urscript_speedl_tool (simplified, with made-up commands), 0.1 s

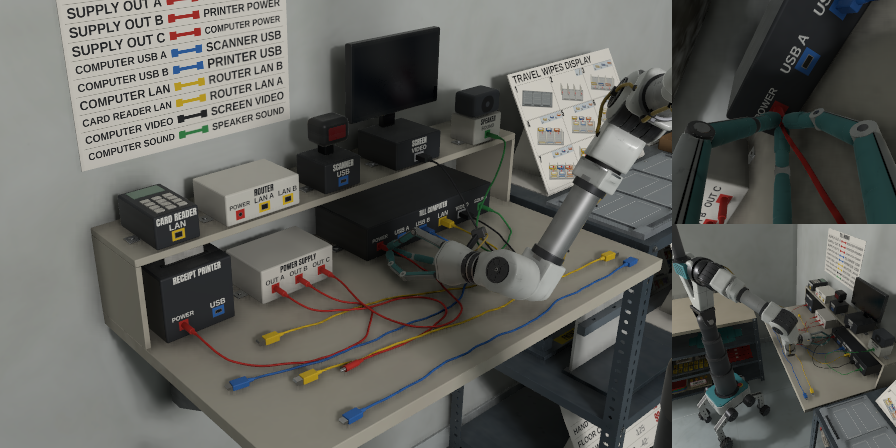R 110 744 1456, -64 22 74, 14 98 -17, 2, tips 0 -10 203, 6 2 199, -6 1 199. Base. Camera 1621, 0 42 91, 100 1 0

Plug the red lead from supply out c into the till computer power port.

speedl(in_tool([0.001, 0.003, -0.007, 0.00, 0.00, 0.00]), a=5)
rq_move(243)
set_thumb([0.000, 0.000, 0.000])
set_index([0.000, 0.000, 0.000])
set_middle([0.000, 0.000, 0.000])
set_base([0.000, 0.000, 0.00])
